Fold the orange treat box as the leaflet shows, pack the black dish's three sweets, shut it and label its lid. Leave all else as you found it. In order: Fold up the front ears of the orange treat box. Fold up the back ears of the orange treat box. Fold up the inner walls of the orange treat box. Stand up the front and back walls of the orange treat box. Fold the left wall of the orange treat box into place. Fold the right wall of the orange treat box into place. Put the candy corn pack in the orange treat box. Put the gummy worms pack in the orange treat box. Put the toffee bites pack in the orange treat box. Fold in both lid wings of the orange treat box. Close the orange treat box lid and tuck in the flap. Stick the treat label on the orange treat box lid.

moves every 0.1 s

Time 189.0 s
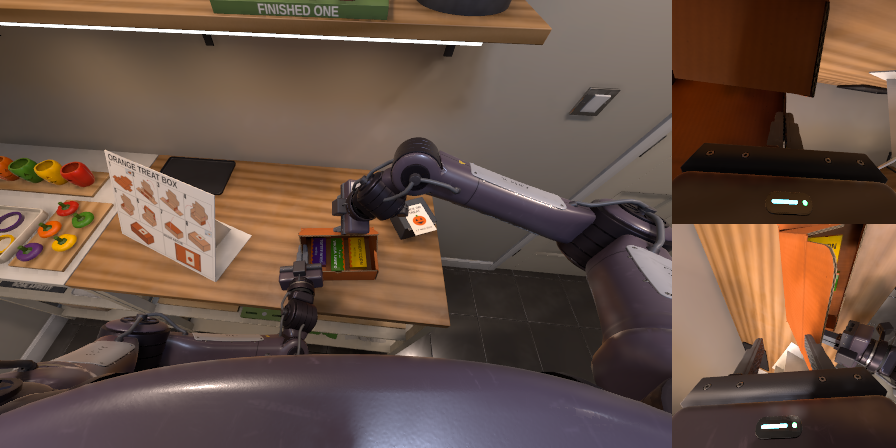C557 R498631339466584541500544410058e593577290 L473667337495524597400505493002e413615260 E500556

R499500500
R499500500
hold
hold
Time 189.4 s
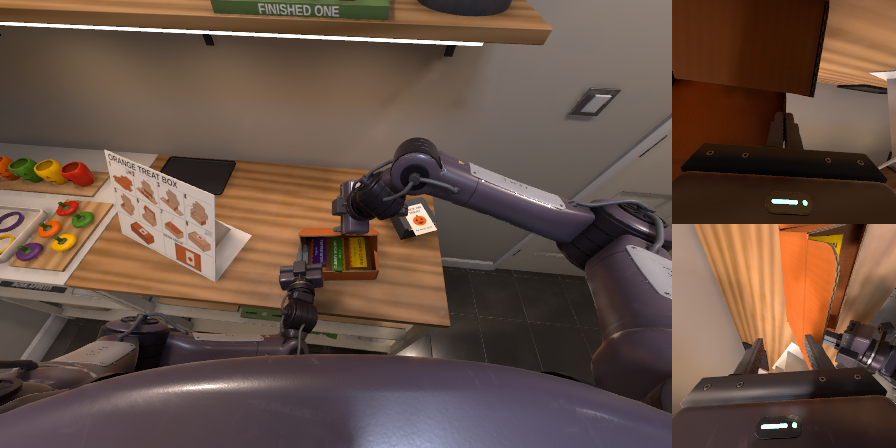C557 R498631340466584541500544410058e593578290 L474667337495524597400505493002e414615260 E500556

R499507491500499500500
R498515483
R499519481
R499522483
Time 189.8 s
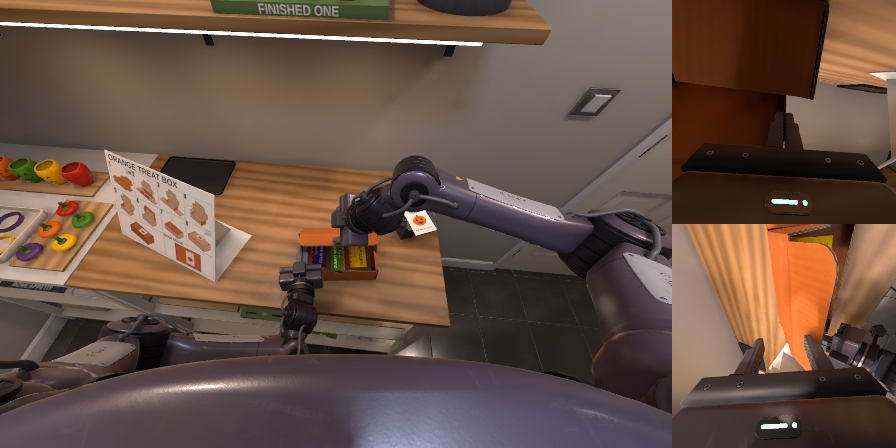C557 R498637334465584541501544410057e594580288 L473667336495524597400505493002e414615260 E500556

R500526489
R500528494499499500487
R500528501
R500526505501500500500e499506497
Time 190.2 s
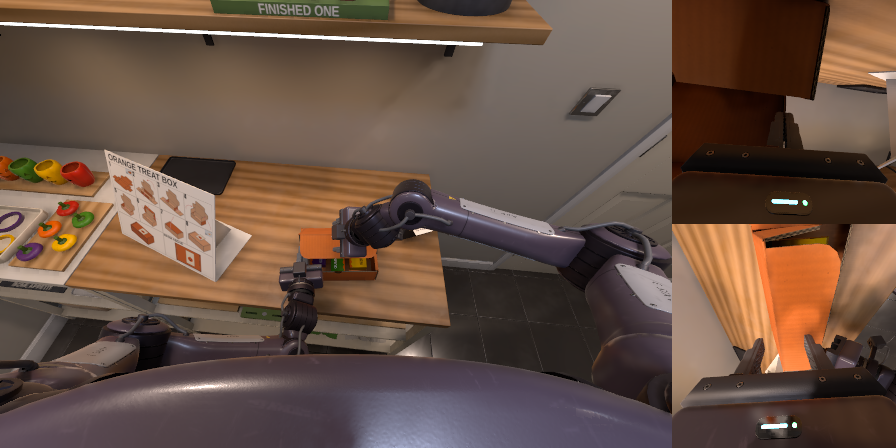C557 R497647334465584541501544410057e595584284 L473667336495524597400505493002e414615260 E500556

R499522506507500500500
R500518507513500500500
R500513509514500500489
R501511510512500500482
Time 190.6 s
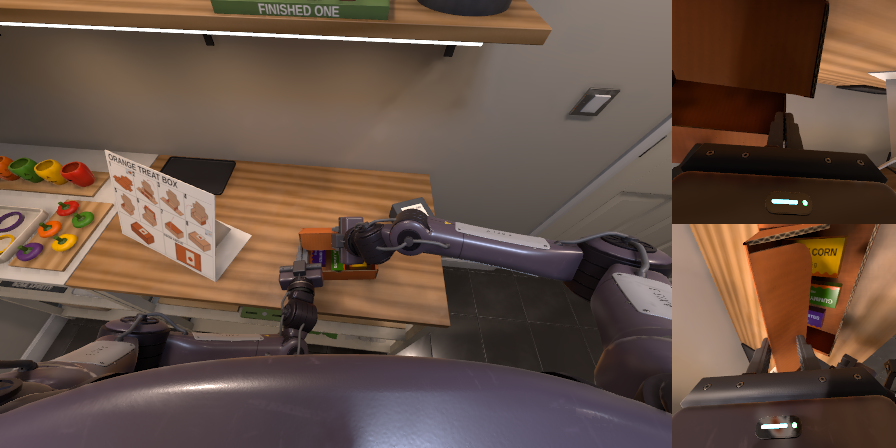C557 R497653337465577553501557418036e597587282 L473667337494525597400505493002e414615261 E500556

R501511510507500500500
R502513509502500499500
hold
R501506503 L500498499500500500512
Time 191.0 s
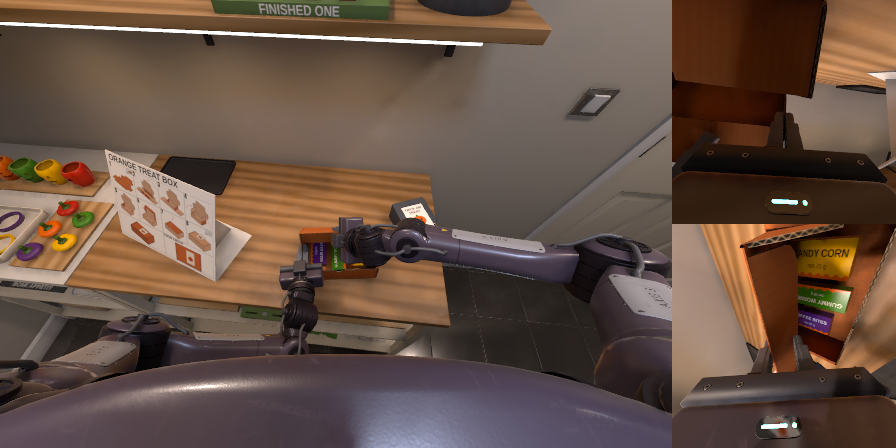C557 R497656341465574558501562422027e597587281 L474667337494525597400504493002e414615260 E500556

hold
hold
hold
L500499495
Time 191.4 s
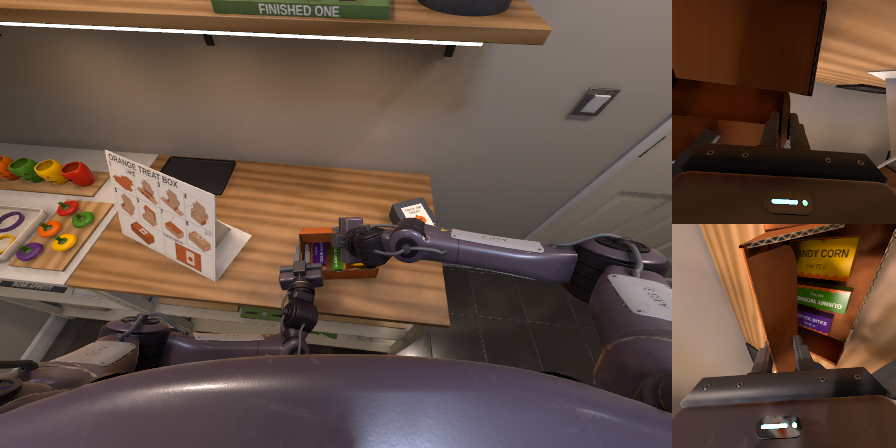C557 R497656341465574558501562421027e597587282 L473666337494524597400504493015e414615261 E500556

L502495477e497506482
R501502500501500500500 L503492460499501500500e493510461
R501503498503500500500 L498493467496504501500e481503464
R500505496505500500500 L492497485493508502500e470491480
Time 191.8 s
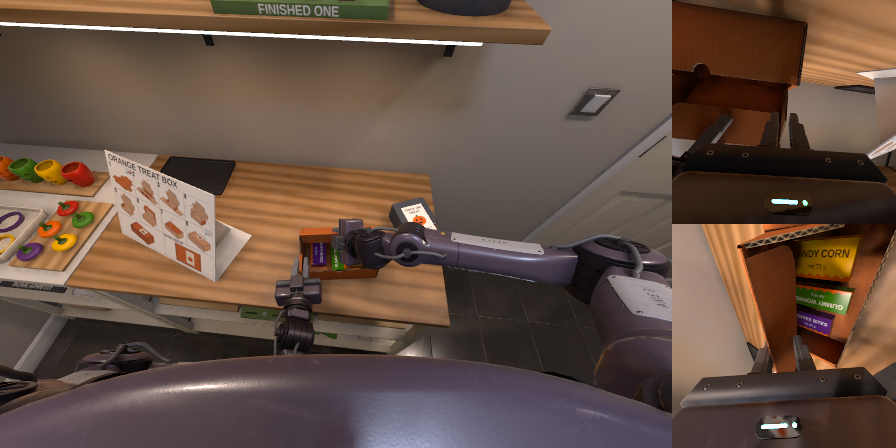C557 R497657341464573559501563423027e597588281 L473664325496528596400504495014e409617249 E500556

R500506495507500500500 L488502502490511502500e463481491
R500506495507500500500 L485506511488513503500e460474499
R499506495508500500500 L484506514487513503500
R500506495508501500500 L486505512487512503500
